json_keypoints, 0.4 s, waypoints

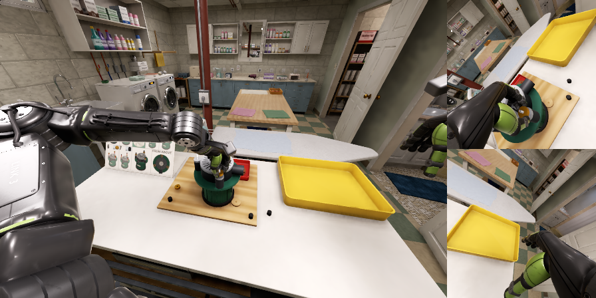R 577 -239 1210, -1 0 -100, 100 -4 -1, 96, tips 15 -12 123, 21 106 124, 4 106 125, -13 107 122, -28 104 102. L 435 231 1081, -1 0 -100, -99 10 1, 16, tips 15 -30 124, 24 -61 125, 5 -62 125, -10 -43 55, -22 -42 51. Base. Camera 102 42 1424, 74 39 -55, 47 -88 0
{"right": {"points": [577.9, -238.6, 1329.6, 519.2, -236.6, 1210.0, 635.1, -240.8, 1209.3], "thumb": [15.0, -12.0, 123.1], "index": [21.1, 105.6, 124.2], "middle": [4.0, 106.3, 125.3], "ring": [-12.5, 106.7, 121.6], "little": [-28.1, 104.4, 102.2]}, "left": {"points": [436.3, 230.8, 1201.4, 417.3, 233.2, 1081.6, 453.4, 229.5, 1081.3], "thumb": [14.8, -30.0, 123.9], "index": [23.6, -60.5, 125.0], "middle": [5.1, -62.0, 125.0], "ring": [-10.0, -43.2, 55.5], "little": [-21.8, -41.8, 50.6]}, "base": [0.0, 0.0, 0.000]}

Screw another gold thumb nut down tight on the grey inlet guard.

{"right": {"points": [578.0, -238.5, 1329.6, 519.2, -236.6, 1210.0, 635.1, -240.8, 1209.3]}, "left": {"points": [435.5, 230.7, 1197.7, 427.0, 239.3, 1077.8, 442.2, 223.4, 1077.6], "thumb": [14.7, -49.9, 116.9], "index": [21.8, -50.8, 121.6], "middle": [6.1, -49.9, 119.9], "ring": [-10.1, -43.5, 55.3], "little": [-21.3, -41.3, 51.4]}, "base": [-0.2, -0.2, 0.000]}
